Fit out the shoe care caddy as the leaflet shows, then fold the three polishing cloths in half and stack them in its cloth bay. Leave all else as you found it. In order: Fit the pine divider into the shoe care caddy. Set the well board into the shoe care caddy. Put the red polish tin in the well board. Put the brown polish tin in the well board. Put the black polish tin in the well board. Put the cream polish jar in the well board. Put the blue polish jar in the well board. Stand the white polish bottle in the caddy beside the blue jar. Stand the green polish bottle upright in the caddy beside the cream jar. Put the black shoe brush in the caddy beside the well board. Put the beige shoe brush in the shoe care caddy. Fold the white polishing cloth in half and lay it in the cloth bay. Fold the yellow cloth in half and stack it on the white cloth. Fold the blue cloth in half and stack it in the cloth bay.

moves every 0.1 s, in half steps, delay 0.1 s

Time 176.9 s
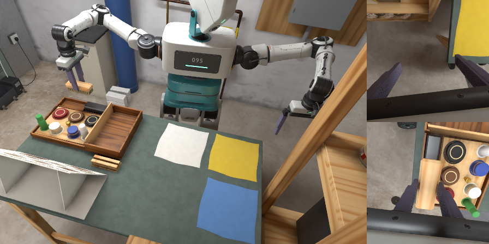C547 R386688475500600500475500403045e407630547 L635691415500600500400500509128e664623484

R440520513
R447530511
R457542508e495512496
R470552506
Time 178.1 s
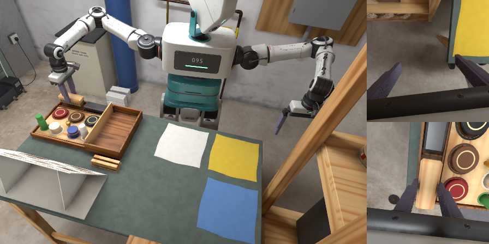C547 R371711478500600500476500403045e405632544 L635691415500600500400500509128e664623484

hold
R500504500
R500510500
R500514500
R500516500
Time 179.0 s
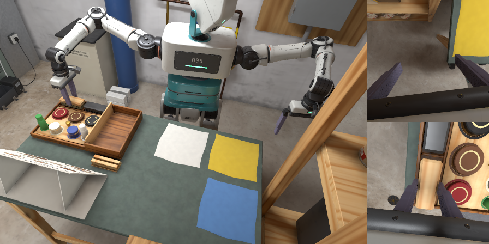C547 R371716478500600500476500403045e404632544 L635691415500600500400500509128e664623484

R500512500e498506499
R500508500
hold
hold
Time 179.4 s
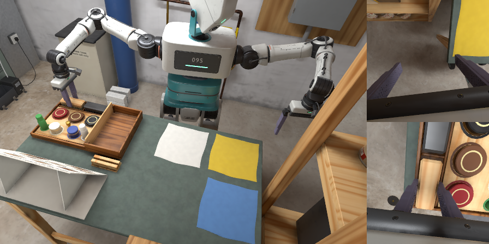C547 R371718478500600500476500403045e404633543 L635691415500600500400500509128e664623484

R500502500500500500513
R500500500
hold
hold
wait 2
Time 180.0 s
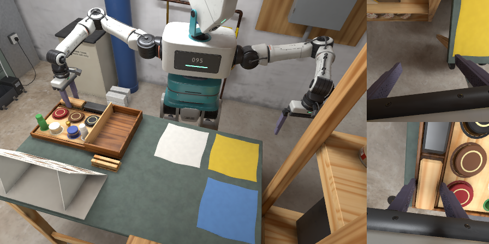C547 R371718478500600500476500403058e404633543 L635691415500600500400500509128e664623484

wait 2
R500490500
R500474500
R502456501
R500438500
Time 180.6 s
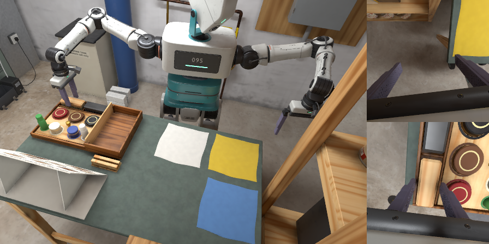C547 R371714478500600500476500403058e404633544 L635691415500600500400500509128e664623484

R500428500
R500428500
R500432500e500500500
R500440500
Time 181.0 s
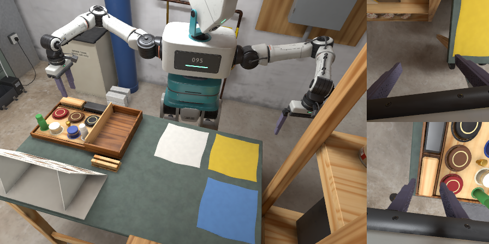C547 R371699478500600500476500403058e405631545 L635691415500600500400500509128e664623484

R500452500
R500466500
R501480498
R500492500
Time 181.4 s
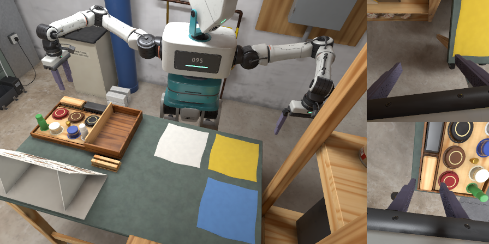C547 R371689478500600500476500403058e405630545 L635691415500600500400500509128e664623484

hold
hold
hold
Le508532496
Le514566490
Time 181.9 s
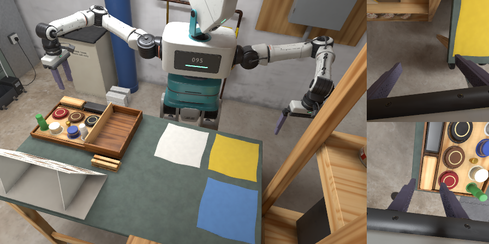C547 R371688478500600500476500403058e405630544 L635691415500600500400500509128e664623484

Le513576488
Le507568486
Le505554487
Le501532492
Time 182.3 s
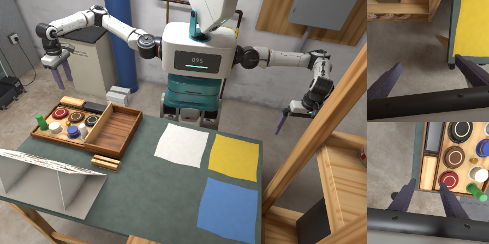C547 R371688478500600500476500403058e405630544 L635691414500600500400500509128e666637482

hold
hold
Le501506496
hold
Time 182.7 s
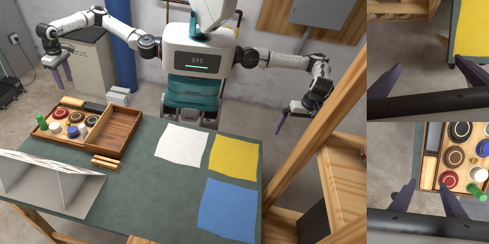C547 R371688478500600500476500403058e405631544 L635691415500600500400500509128e666641481

hold
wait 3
Le501502498
hold
hold
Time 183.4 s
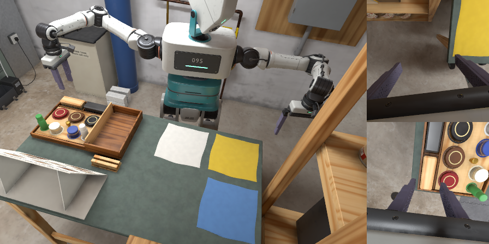C547 R371688478500600500476500403058e405631544 L635691415500600500400500509128e666642480

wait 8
R518500491500500500496 L487500502500508500460e500512494
R538500484 L470500500500516500460
R555500477 L456502499500524500460e494542464
R568500471 L446502498500530500500
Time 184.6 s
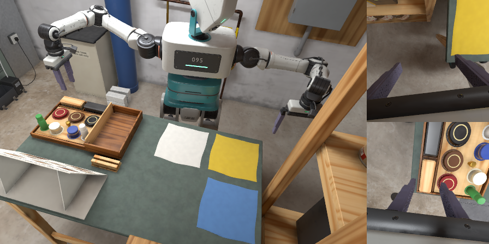C547 R375688477500600500476500403058e405630545 L632691415500600500401500515128e666649477

R572500470 L441498500499534502500e494498470
R573500469499500497500e491506488 L440502502499534502460e496476475
R573500469e489510483 L442500501499532502466e495468477
R574500471e493506491 L441500500499532502500e495428483
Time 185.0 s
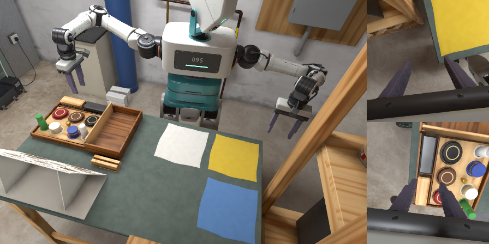C547 R391688470500600500476500403054e404630543 L619692415500600499408500539068e664649470

R574500471501502498500e484504473 L441500500499532502500
R575500469e480506467 L432500501499538502500
R573502469499500497500e480510461 L423500500499542502500
R573502469 L434500500499536502500
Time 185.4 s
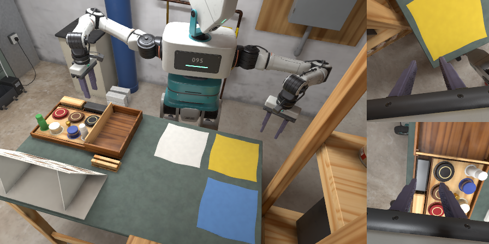C547 R407688463500600500475500403054e401631537 L607692415499600499420500559054e662640464

R575500469 L442502503501534503500
R575500469 L442502501499532502500
R572500470 L441502500499532502500
R572500470499502496500 L441500500500532500500
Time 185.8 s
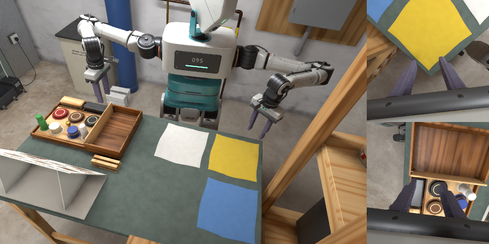C547 R421688458500600500475500403054e396635525 L595692415498600500436499577054e657637454

R573500469 L441500498499532502500
R573502469 L441500498499534502500
R573502469 L441502500499534502500
R573500469 L441502500499532502500e460488458
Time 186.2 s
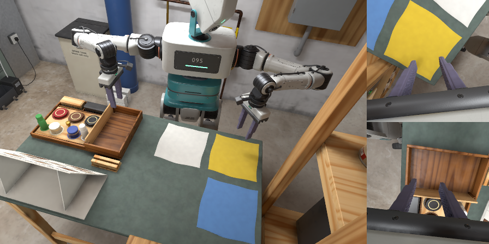C547 R440689450502600500474500403054e392643505 L580692415498600500460500592054e650635444

R575500469e519530388 L442500501499532502500
R575500469e523512398 L442500501499532502500
R574500471501502498500e528498408 L442500501499532502500
R574500471e532488416 L441500500500532500500
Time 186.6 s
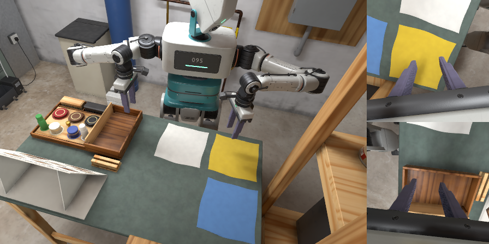C547 R456689443502600500474500403054e396649480 L567692415497600500485500599054e640633434

R573502469499500497500e536480424 L445502500500532500500
R573506469 L449504501499532502500
R571516472e537480437 L460506500499532502500
R566530475e538484448 L466510501499530502500
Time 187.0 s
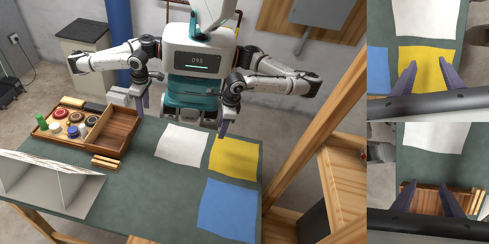C547 R472689436502600500473500404054e404647461 L554692415497600501510500600054e630633427

R559544478 L460524500499522502500
R553556483 L453540502499512502500
R543564488 L461556503
R535566491 L471566504
